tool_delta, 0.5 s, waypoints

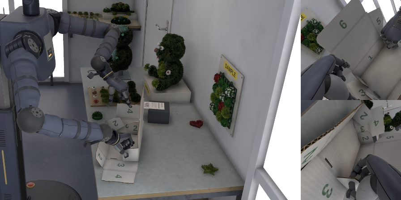R -23 1008 1452, 56 83 -4, 8 0 100, 0, tips 15 38 106, 19 52 106, 6 45 59, -10 43 56, -22 42 51. L -80 875 1683, 15 99 -6, -89 16 42, 66, tips 15 8 124, 15 -101 125, 6 -44 74, -10 -40 66, -22 -39 59. Base. Camera 1038, 3 45 89, 100 -7 0

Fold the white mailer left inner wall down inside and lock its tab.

R515499514500503499501t506521486i504485488m500499504r500500500l500500501 L441552508521492467502t500502500i500498500m500500500l500500500 B500500500
